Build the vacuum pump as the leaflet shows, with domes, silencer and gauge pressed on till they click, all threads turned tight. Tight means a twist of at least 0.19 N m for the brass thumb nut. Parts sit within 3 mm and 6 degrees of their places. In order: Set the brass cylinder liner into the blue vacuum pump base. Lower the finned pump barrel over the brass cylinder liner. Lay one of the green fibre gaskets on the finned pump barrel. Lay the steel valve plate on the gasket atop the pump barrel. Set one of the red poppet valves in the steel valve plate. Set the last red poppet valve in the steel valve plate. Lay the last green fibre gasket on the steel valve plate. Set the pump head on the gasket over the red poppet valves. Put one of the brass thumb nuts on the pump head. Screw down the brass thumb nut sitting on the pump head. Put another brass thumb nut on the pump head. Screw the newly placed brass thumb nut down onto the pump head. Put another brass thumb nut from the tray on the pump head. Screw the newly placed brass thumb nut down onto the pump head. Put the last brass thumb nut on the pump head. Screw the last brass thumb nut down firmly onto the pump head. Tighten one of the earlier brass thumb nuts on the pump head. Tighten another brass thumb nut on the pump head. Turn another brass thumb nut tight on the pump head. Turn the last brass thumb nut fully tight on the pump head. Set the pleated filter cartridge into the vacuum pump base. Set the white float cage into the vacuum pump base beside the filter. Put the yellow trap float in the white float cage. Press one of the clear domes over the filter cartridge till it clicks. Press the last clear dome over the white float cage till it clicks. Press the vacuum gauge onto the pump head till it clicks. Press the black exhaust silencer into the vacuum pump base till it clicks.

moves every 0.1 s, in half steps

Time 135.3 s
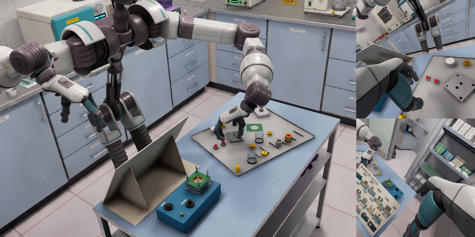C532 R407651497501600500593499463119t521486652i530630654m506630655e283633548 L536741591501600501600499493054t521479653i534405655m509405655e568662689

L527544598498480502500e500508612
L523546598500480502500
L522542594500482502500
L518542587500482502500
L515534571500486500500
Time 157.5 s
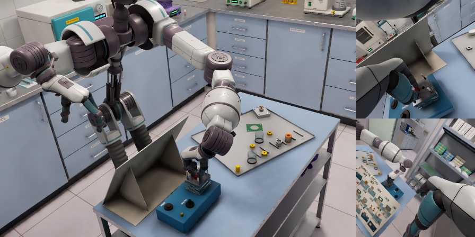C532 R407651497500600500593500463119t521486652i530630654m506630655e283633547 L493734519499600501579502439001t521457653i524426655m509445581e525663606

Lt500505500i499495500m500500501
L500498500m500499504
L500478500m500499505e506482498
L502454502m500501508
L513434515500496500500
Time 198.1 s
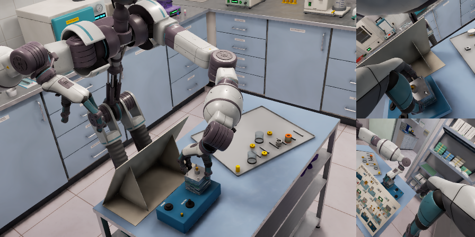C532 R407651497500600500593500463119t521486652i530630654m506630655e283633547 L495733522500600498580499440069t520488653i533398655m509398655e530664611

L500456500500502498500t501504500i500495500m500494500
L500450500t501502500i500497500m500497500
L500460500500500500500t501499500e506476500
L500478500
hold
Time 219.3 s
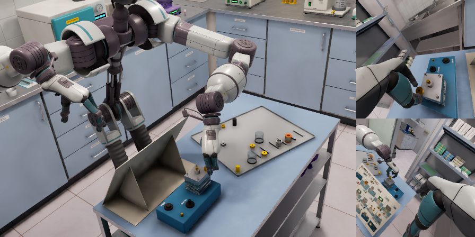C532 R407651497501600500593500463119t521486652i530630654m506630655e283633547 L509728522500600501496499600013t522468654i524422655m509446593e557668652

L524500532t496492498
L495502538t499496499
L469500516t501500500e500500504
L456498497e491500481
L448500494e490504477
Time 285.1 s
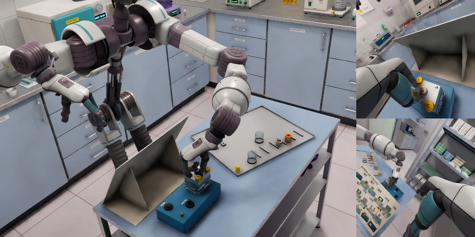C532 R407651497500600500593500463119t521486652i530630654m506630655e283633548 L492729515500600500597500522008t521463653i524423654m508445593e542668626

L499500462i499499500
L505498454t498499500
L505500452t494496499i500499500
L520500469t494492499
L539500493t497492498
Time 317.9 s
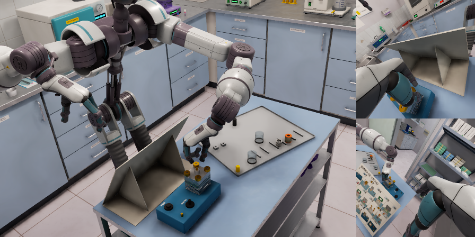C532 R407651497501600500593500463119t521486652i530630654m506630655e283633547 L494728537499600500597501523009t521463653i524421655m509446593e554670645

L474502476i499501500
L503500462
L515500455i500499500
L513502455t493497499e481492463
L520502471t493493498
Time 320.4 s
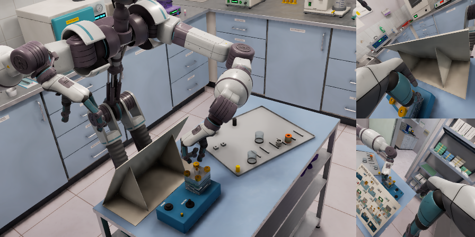C532 R407651497500600500593500463119t521486652i530630654m506630655e283633548 L492729537499600500597501522008t521463653i524422655m509446593e553671644

L503500460
L513500455e483490463
L515500455i500499500
L522500469
L529502490t493493498
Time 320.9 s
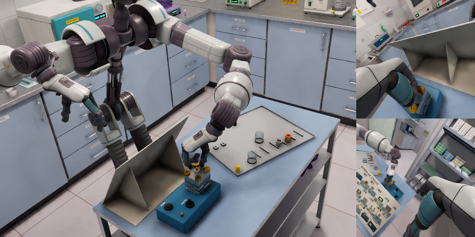C532 R407651497500600500593500463119t521486652i530630654m506630655e283633548 L495729527499600501597501522010t522464654i524421655m509446593e549670636

L524500502t497497499
Lt499500500
hold
Lt500503501
hold
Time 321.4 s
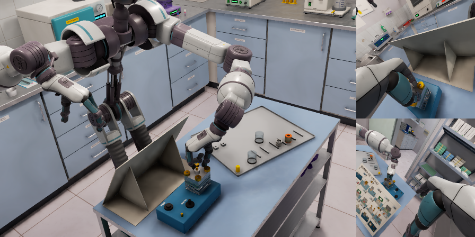C532 R407651497500600500593500463119t521486652i530630654m506630655e283633548 L498728528499600501597501522008t521461653i524420655m509446593e550670637

Lt499503500i499501499
L496502504t498506500i499498499
L485502513498500504500t498508500i499497500
L481502519498494506500t499506500i499496500
L489502519500482504500t501501500i500498500
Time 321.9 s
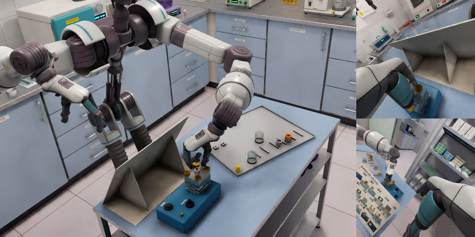C532 R407651497500600500593500463119t521486652i530630654m506630655e283633547 L495729530497600500597503524016t520469653i523418655m509446593e551672640

L495500514500474502500i500499500
L498500506500474500500t501498500e518494529
L500500502500478500500
L500500500500482500500
L502500500500488500500
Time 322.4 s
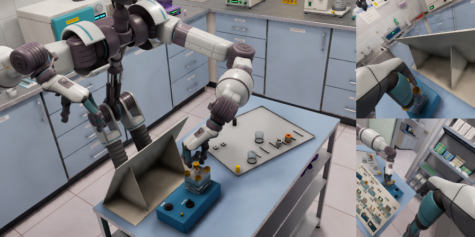C532 R407651497501600500593500463119t521486652i530630654m506630655e283633547 L494729532497600499590503544015t521467653i523417655m509446593e555671647

hold
hold
hold
Lt500498500i500501500
L500500498t500495500i500505500
L500500498498502500500
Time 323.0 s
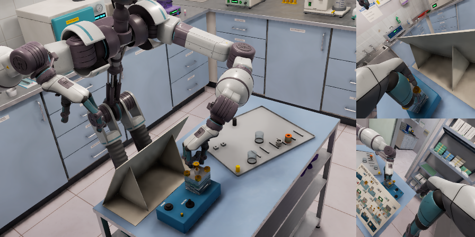C532 R407651497500600500593500463119t521486652i530630654m506630655e283633547 L494729531497600499589503546011t522465653i523420655m509446593e555671647

Lt500495500i501505500
Lt500501500i501505500
Lt500498500i500501500
Lt501486496i502512496m500500498
L500502500500502500500t502473491i504523491m500500496
Lt504465487i506531487
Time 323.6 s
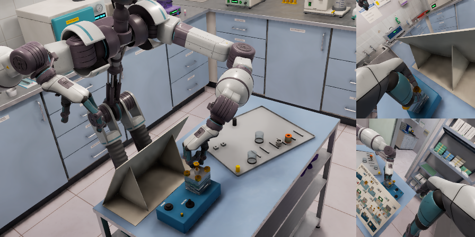C532 R407651497500600500593500463119t521486652i530630654m506630655e283633547 L495729531497600498589503545007t522463653i524424654m509446591e555671647

L498500500500504500500t503467487m500500496
L498500500500506500500t503467487m500500496
L498500500500510500500m500500496
L498500500500514500500m500500496
L498500500500514500500
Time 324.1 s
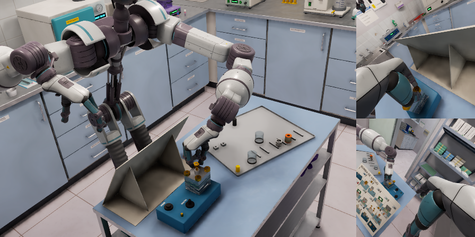C532 R407651497500600500593500463119t521486652i530630654m506630655e283633547 L495729531497600498592503538006t522461653i524424654m509446585e554672646

L498500500500514500500m500500496
L498500500500516500500
L498500500500516500500m500500497
L498500500500516500500m500499498e491494483
L496500500500516500500
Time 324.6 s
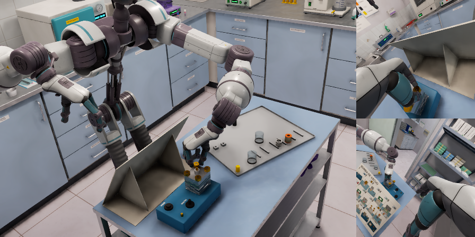C532 R407651497500600500593500463119t521486652i530630654m506630655e283633547 L495729531497600498597504526006t522461653i524424654m509445580e552672643

L498500500500516500500
L498500500502516500500
L498500500502516500500
L498500500500516500500
L496500500500516500500
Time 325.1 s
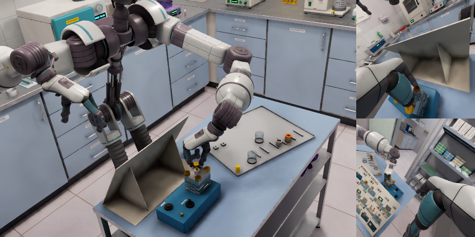C532 R407651497500600500593500463119t521486652i530630654m506630655e283632547 L495729531496600499599504512007t523461653i524424654m509445579e550672639

L498500500500516500500
L498500500500516500500
L496500500500516500500
L498500500500516500500
L498500500500516500500e493490481
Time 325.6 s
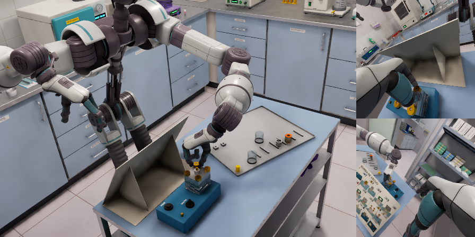C532 R407651497500600500593500463119t521486652i530630654m506630655e283632547 L494729531496600499600504498007t524462653i524424654m509445579e547672635

L498500502500516498500t500468488i506531487m500499499
L498500500500516498500
hold
hold
hold
Lt500483495i503516495
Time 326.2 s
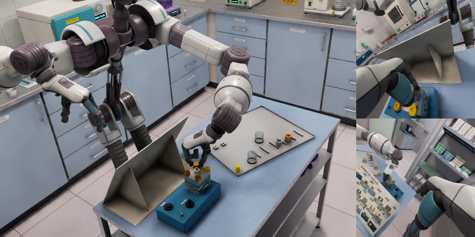C532 R407651497500600500593500463119t521486652i530630654m506630655e283633547 L494729531497600500599503489008t523462653i524424654m509444579e546670632

Lt501500500i500501500
Lt500501500i500499500
hold
Lt500500499i500499500
hold
Lt500503500i500496500
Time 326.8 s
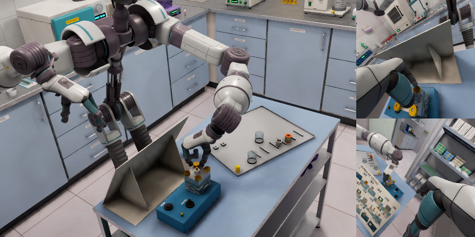C532 R407651497500600500593500463119t521486652i530630654m506630655e283633547 L494729531497600500599503489012t524465653i523421655m509444579e546670632

L500498500t500503500i499496500
L500478500t500503500
L500456500500498500500t499502500i499500500m500501504
L500446494500490500500t499500500i500500499m500501507
L501450486502478500500t498499500i500499500m500500507
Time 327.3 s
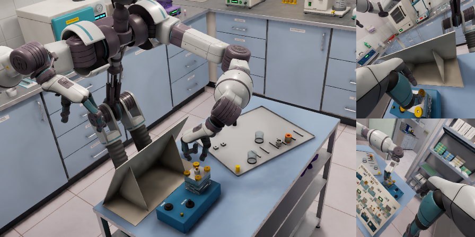C532 R407651497501600500593500463119t521486652i530630654m506630655e283633547 L494720530497600500600503494016t523468653i523418654m509445584e547667632

L501468480502470500500i500499500m500499505e511482509
L502490476500466500500m499499504e511490513
L502500476498464500500e511498515
L502498476498464500500m500500503e509500515
L502498476500464500500e509498515
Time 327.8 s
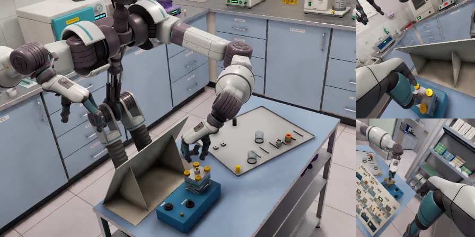C532 R407651497501600500593500463119t521486652i530630654m506630655e283633547 L495717525498600500597502523016t522467653i523417655m508444589e550664635

L502500476498464502500m500500502e509498513
L502500476498464500500m500500502
L502500476498464500500
L502500476498464500500m500501502
L502500478498464500500
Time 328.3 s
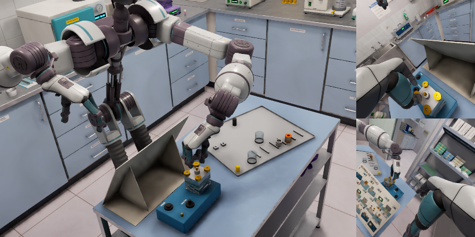C532 R407651497500600500593500463119t521486652i530630654m506630655e283633548 L495717517498600499582503557016t522467653i523417655m509445592e552663637

L502498478498466500500e508486507
L502502476498466502500m500501501e508484505
L502508478498466502500e504488502
L501516480500470500500
L501526486500480500500
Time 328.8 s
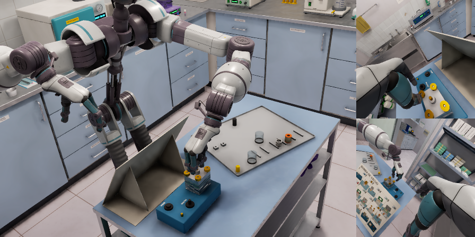C532 R407651497501600500593500463119t521486652i530630654m506630655e283632548 L495719511498600498562503579015t522467653i523417655m509446593e553660638

L498536494498490500500
L500524500
hold
hold
hold
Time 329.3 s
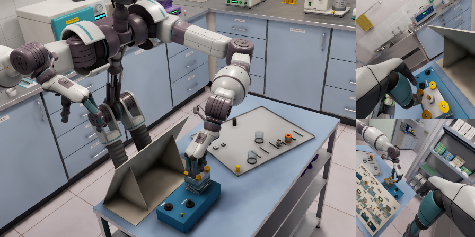C532 R407651497500600500593500463119t521486652i530630654m506630655e283632548 L495723511498600497560504580015t522467653i523417655m509446593e552662638

hold
hold
L500514500502500498500
L500526500
L500528498
L502522498
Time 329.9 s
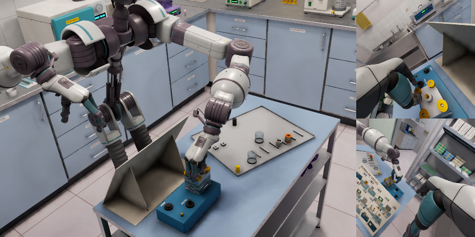C532 R407651497500600500593500463119t521486652i530630654m506630655e283632548 L495728511498600498560503580015t522467653i523417655m509446593e551664638

L502512500
hold
hold
hold
hold
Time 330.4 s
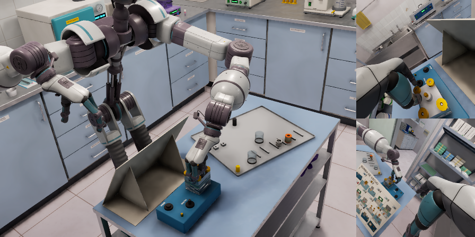C532 R407651497500600500593500463119t521486652i530630654m506630655e283632548 L496729511499600498560503580015t521467653i523417655m509446593e551665638

hold
hold
hold
hold
Lt500499500i500501500
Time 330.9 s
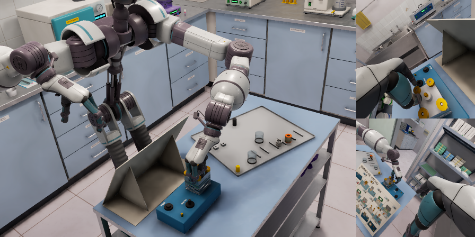C532 R407651497500600500593500463119t521486652i530630654m506630655e283632548 L496729511499600498560503580015t522467653i523417655m509446593e551665638

Lt500496500i500504500
hold
Lt500496500i501504500
L500500500500502500500t500501500i501504500
Li501504500
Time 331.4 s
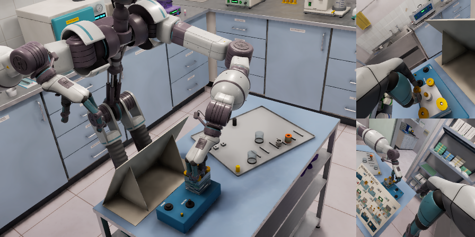C532 R407651497500600500593500463119t521486652i530630654m506630655e283632548 L496729511499600498560503580010t522464653i524422655m509446593e551665638

Lt500499500i499500500
Lt501486497i501512496m500500498
L500500500500502500500t502476493i503521492m500501496
L500502500500504500500t502476493i504522492
L500500500500506500500t503476492i504522492m500500496
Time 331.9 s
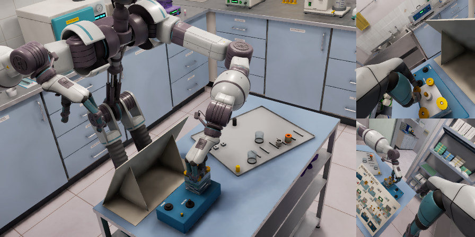C532 R407651497500600500593500463119t521486652i530630654m506630655e283632548 L496729511499600498562502578006t521462653i524424654m509447590e551665638

L500500500500510500500i504523492m500500496
L498500500500512500500t503476492i504524491m500500496
L498500500500514500500m500500496e497502492
L498500500500516502500t502475491i504525490m500500496
L498500500500516502500t502473490i504527489m500500496
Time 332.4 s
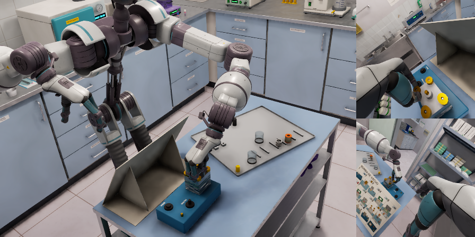C532 R407651497500600500593500463119t521486652i530630654m506630655e283633547 L496729511498600498571503570005t523461653i524424654m509446583e550667636

L498500500500514500500t502470489i505530488m500500496
L498500500500514500500t502469488i506531487m500499497
L498500500500516500500
L498500500500516500500i504530487m500498498
L500500498500516500500
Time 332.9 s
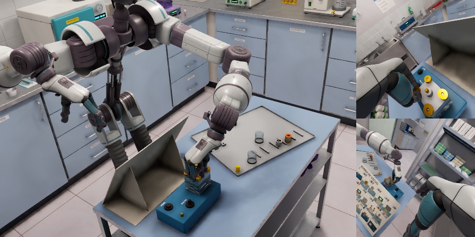C532 R407651497500600500593500463119t521486652i530630654m506630655e283633547 L495729511497600498580503560006t523461653i524425654m509445579e548669634

L500500498500516500500e491496485
L498500500502514500500
L498500498502514500500
L500500500500516500500
L500500500500516500500
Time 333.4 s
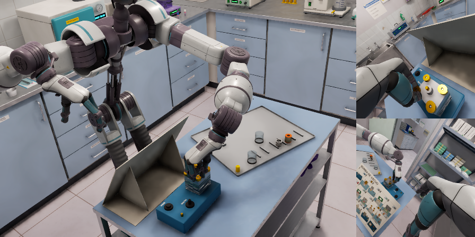C532 R407651497500600500593500463119t521486652i530630654m506630655e283633547 L495729511497600499588503548006t523461653i524424654m509444578e546669631

L498500500500514500500
L498500498500514500500
L498500498500516500500
L498500500500516500500
L498500500500514500500t500469488
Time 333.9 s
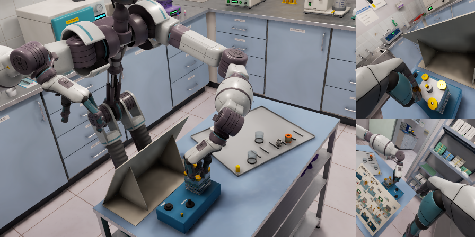C532 R407651497500600500593500463119t521486652i530630654m506630655e283633547 L495729511497600499594503535006t524461653i524425654m509444578e543670627

hold
hold
hold
L500500498500504498500
L500500498500510498500
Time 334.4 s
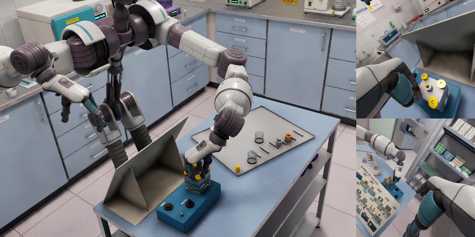C532 R407651497500600500593500463119t521486652i530630654m506630655e283633547 L495729511498600499595503531006t523461653i524425654m509444578e542670626

L498500500500514500500
L498500500502514500500
L498500500502514500500
L498500500500516500500t498469488
L500500500500512500500e491492487
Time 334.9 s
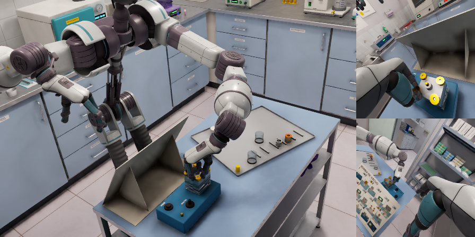C532 R407651497500600500593500463119t521486652i530630654m506630655e283633547 L495729511497600499598503519007t525461653i524425654m509444578e539669622

L500500500500508500500
L498500500500498500500
hold
Lt496469488
hold
hold
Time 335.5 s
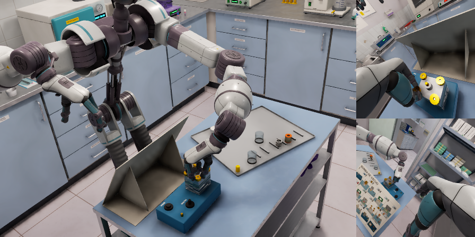C532 R407651497500600500593500463119t521486652i530630654m506630655e283632548 L495729511497600499598503520007t525461653i524425654m509444578e539669622

L500500500500504500500
L498500502500508500500t495469487i506531486
L498500502498512500500
L498500502500512500500
L498498502500512500500
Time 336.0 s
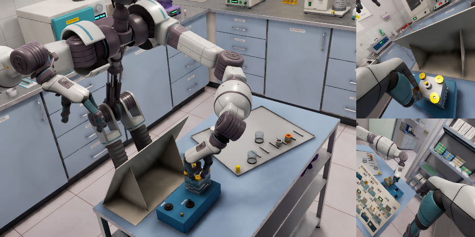C532 R407651497500600500593500463119t521486652i530630654m506630655e283632547 L495729511497600499599503513007t525462653i524424654m509444578e538669621

L500500500500496500500
hold
Lt494469488
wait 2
Lt496482495i503518494
Lt499498500i500502500
Lt500501500i500499500
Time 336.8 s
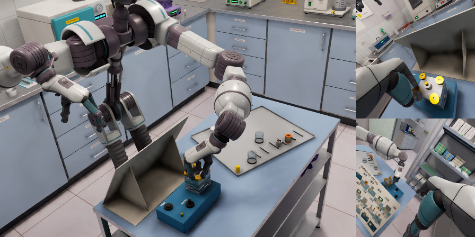C532 R407651497500600500593500463119t521486652i530630654m506630655e283632548 L495729511497600499599503517008t524462653i524424655m509444578e539669622

hold
Lt499500499i500500499
Lt499500499i500500499
Lt499503500i499497500
L500496500t499503500i499496500
L500474500
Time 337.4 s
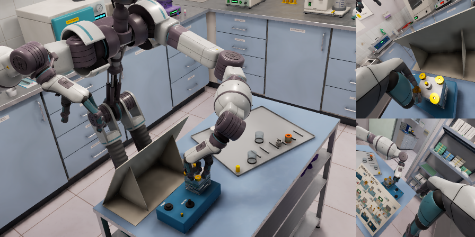C532 R407651497500600500593500463119t521486652i530630654m506630655e283632547 L495729511497600499599503516014t524466653i523420654m509444578e538669621

L500454500500498500500t499501500m500501505
L498446502500486500500t499500500m500502509e521472515
L494456506500474500500t498500500m500501510e530476528
L493474508500466500500m500503506e532486536
L493492508500464500500i500499500m500501504e530496536
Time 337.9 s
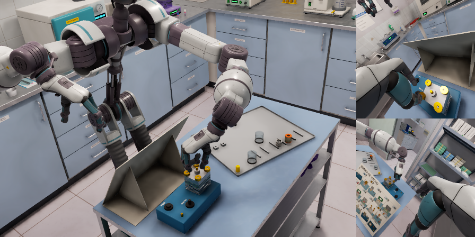C532 R407651497501600500593500463119t521486652i530630654m506630655e283632548 L494718512498600499595503532015t522467653i523418654m509446588e544663626

L496498506500462500500m500500503e528496536
L494500506500462500500
L494498506500462500500m500499502
L491502507500462502500m500499502
L492500505498462500500
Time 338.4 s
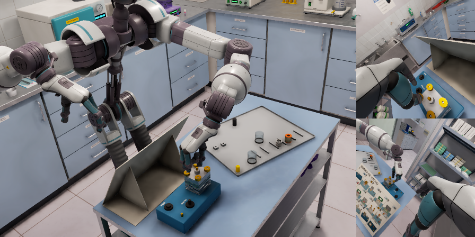C532 R407651497501600500593500463119t521486652i530630654m506630655e283632548 L492718514498600499577502564015t522467653i523417654m509446592e550662635

L494500506498462500500e520476525
L494498506500462500500
L493500508500462500500
L492502505500462500500
L494500506498462500500
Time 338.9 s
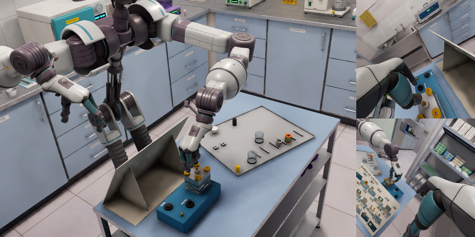C532 R407651497500600500593500463119t521486652i530630654m506630655e283632548 L490718515499600498550502587015t522467653i523417654m509446593e554656640

L494502506498462500500
L494504506500462500500
L492504505500462500500
L492506505500462500500
L492506505500462500500e496508494
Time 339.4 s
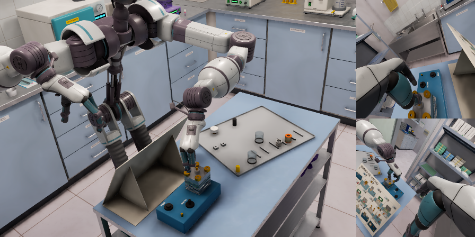C532 R407651497500600500593500463119t521486652i530630654m506630655e283632548 L489719517500600498516502599015t522467653i523417654m509446593e555656641

L492506505500462500500e495508492
L493504508498462498500
L493504508498462498500
L492506505500462500500
L492506505500462500500
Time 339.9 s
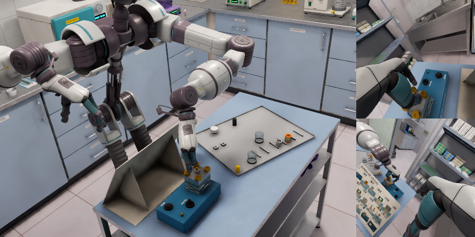C532 R407651497500600500593500463119t521486652i530630654m506630655e283632548 L487720518500600497480503598015t522467653i523417654m509446593e553660638

L492506505500464498500e484510475
L494506504500466498500e484506475
L496512504500474498500
L496516504500484498500
L498514502500492500500
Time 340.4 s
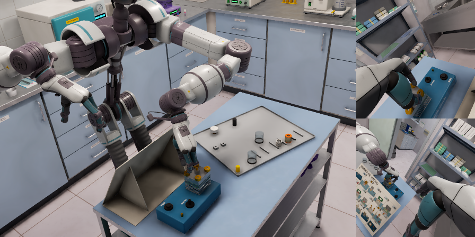C532 R407651497500600500593500463119t521486652i530630654m506630655e283632547 L485722519502600497455504589015t522467653i523417654m509446593e549664634

hold
hold
hold
L500514500502498500500
L502526500
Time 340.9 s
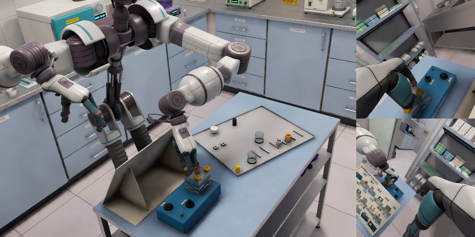C532 R407651497500600500593500463119t521486652i530630654m506630655e283632548 L485725519501600497453503588015t522467653i523417654m509446593e548665633

L502528500
L500522500
hold
L500504500
hold
hold
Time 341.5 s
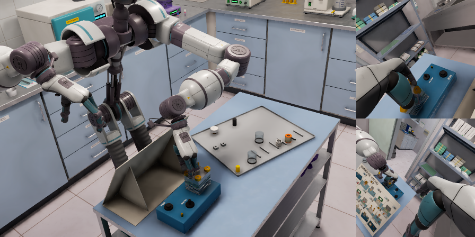C532 R407651497500600500593500463119t521486652i530630654m506630655e283632548 L486729519501600497453503588015t522467653i523417654m509446593e548668634

hold
L498500500t499496500i500503500
L498500498
Li500503500
Lt500502500i500503500
L500500500i500503500
